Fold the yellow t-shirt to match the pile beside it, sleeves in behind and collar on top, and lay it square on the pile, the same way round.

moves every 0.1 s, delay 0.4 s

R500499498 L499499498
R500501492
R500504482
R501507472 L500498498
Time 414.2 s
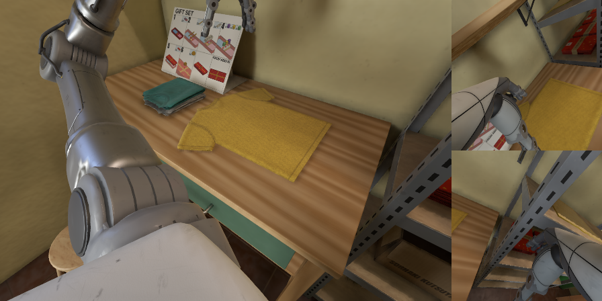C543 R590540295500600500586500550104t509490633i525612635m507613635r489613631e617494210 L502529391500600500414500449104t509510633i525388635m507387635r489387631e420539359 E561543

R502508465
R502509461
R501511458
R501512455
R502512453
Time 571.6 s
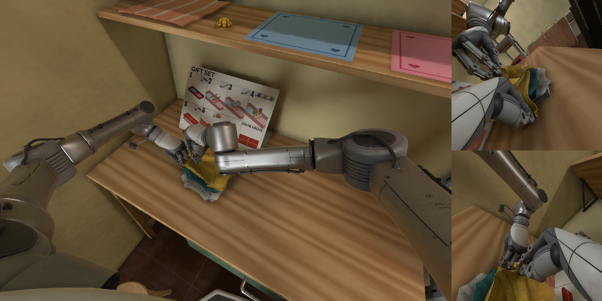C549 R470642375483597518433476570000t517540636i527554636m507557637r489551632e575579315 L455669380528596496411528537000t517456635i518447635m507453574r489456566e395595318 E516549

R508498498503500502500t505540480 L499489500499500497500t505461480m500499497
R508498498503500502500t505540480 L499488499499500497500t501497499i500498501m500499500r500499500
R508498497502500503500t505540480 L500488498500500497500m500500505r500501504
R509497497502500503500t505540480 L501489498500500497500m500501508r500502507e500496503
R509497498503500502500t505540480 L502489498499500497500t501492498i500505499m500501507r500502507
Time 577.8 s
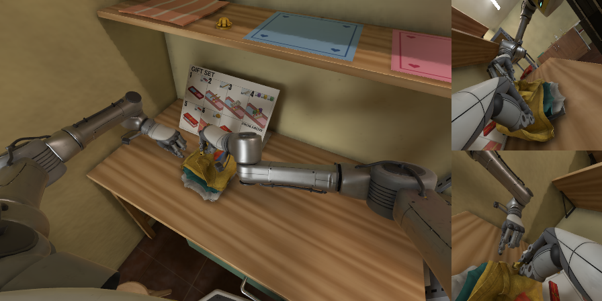C549 R481639374472591529436459566000t517540635i527554636m507557637r489551632e591592305 L456655379544589493417544534000t517459635i519447635m507453577r489456568e391593316 E516549

Rt505540480 L500498500500499500500t500500499i499495501m500500499r500500499
Rt505540480 L500498502500498499500t497516501i497474504m500500501r500500501
Rt505540480 L500499504499498499500t495530500i498462502m500500503r500500503
Rt505540480 L500500504499498499500t495532499i498464500m500500504
Rt505540480 L500499505499497498500t497521498i500479497
Rt505540480 L500499506499497498500t499508499i500492498m500500501
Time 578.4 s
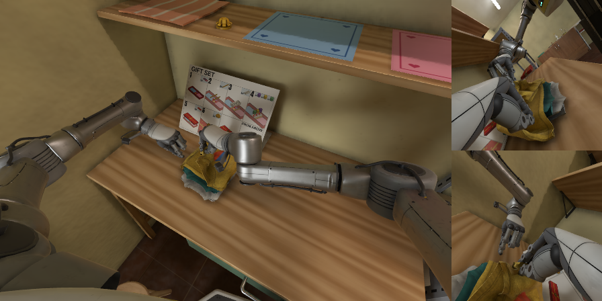C549 R481639374472591529436459566000t517540635i527554636m507557637r489551632e591592305 L456654380545589493417544533000t517460634i519446635m507453576r489456568e391593316 E516549

Rt505540480 L500500506499497498500i500499499
Rt505540480 L501501507499496498500
Rt505540480 L502501507498496498500t500499500
Rt505540480 L502501507498496498500
Rt505540480 L503502506499496498500
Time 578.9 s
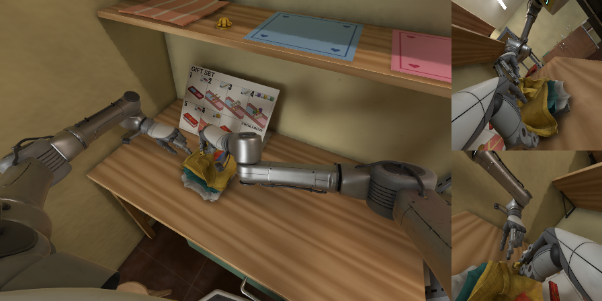C549 R481639374472591529436459566000t517540635i527554636m507557637r489551632e591592305 L455655383548588493417548528046t512492634i517406636m507453580r489456571e393594317 E516549

Rt505540480 L504504506499496497500t500499500i499501500
Rt505540480 L504504506498496497500
Rt505540480 L504504505498495498500t500499500i500501500
Rt505540480 L505504504498495498500
Rt505540480 L505505503499496498500
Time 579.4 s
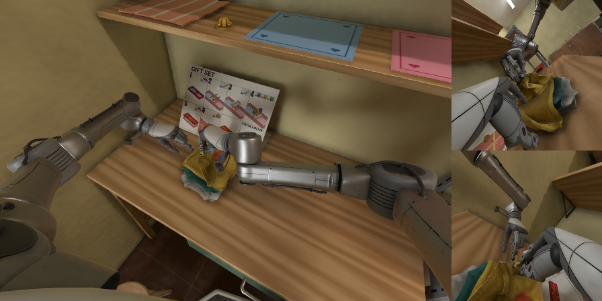C549 R481639374472591529436459566000t517540635i527554636m507557637r489551632e591592305 L456656387552585494417552521045t512491634i517407636m507453580r489456571e396596319 E516549

Rt505540480 L506505503499496498500
Rt505540480 L506505502499496498500
Rt505540480 L505504502499496498500
Rt505540480 L505504501499497498500
Rt505540480 L506503500499497498500
